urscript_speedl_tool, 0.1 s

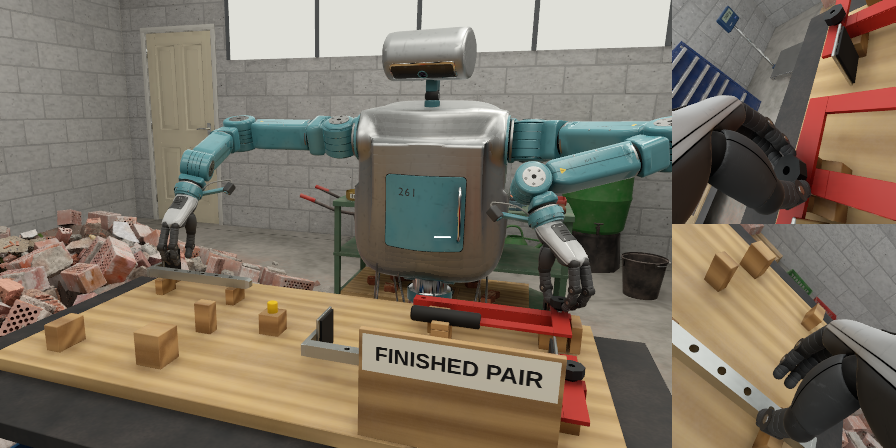R -351 327 1137, 0 100 0, -34 0 -94, 36, tips 15 22 124, 21 72 125, 4 73 125. L 400 331 876, 0 100 0, -44 -1 90, 26, tips 16 -26 124, 21 -66 125, 4 -67 125. Base. Camera 1222, 0 22 98, 100 0 0

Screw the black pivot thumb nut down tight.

speedl(in_tool([0.000, 0.000, 0.000, 0.00, 0.00, 0.00]), a=5) # right
rq_move(160) # right
set_thumb([0.000, 0.000, 0.000]) # right
set_index([0.000, 0.000, 0.000]) # right
set_middle([0.000, 0.000, 0.000]) # right
speedl(in_tool([0.000, 0.000, 0.000, -0.01, 0.02, 2.07]), a=5) # left
rq_move(227) # left
set_thumb([0.000, 0.000, 0.000]) # left
set_index([0.000, 0.000, 0.000]) # left
set_middle([-0.002, 0.014, -0.001]) # left
set_base([0.000, 0.000, 0.00])
